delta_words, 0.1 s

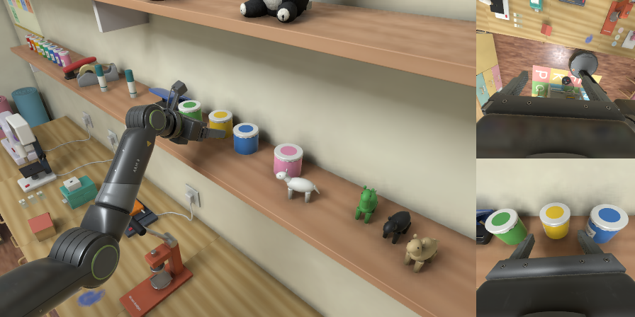R -95 431 752, 53 50 68, 79 0 -62, 88. L -843 264 802, 0 100 0, 77 0 -64, 110. Camera 1034, -2 58 82, 100 3 0

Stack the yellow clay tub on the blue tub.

R right 23 down 5 away 28 ccw 1 L right 1
